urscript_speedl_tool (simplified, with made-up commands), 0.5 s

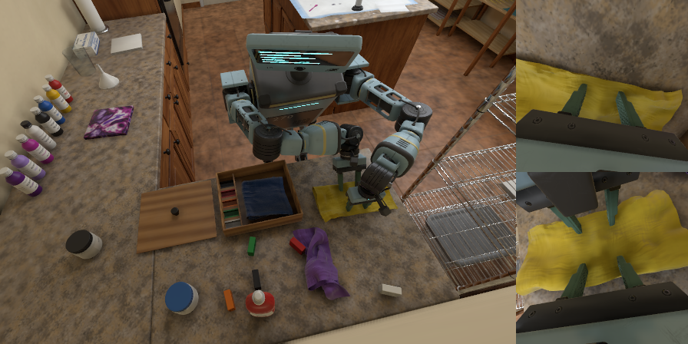R 312 835 503, 8 83 -56, -99 1 -14, 54. L 323 838 418, 0 100 3, -99 0 -15, 54. Base. Camera 1763, -4 82 57, 100 5 0

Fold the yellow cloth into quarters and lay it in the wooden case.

right: speedl(in_tool([0.000, -0.001, 0.000, -0.01, 0.01, 0.00]), a=5)
right: rq_move(139)
left: speedl(in_tool([0.001, -0.001, 0.000, -0.01, 0.00, 0.00]), a=5)
left: rq_move(137)
set_base([0.000, 0.000, 0.000])
